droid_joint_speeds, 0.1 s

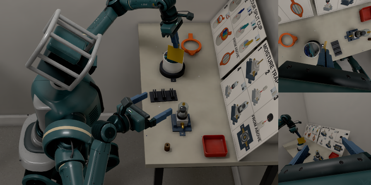R joints 79 80 -19 137 -85 57 23, 352 -195 1219, 79 59 -12, 61 -77 20, 110. L joints 114 54 -79 95 -76 101 16, 475 256 1070, 25 -15 -96, -49 -87 1, 2. Torso joints 264. Base. Camera 248 -1083 2274, 4 66 -75, 100 -4 1

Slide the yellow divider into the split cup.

[0.01, -0.02, -0.01, 0.00, -0.01, 0.02, 0.01, 0.00, 0.04, 0.10, -0.06, 0.01, -0.15, 0.05, 0.53, 1.00, 0.000, 0.000, 0.000, 0.00]
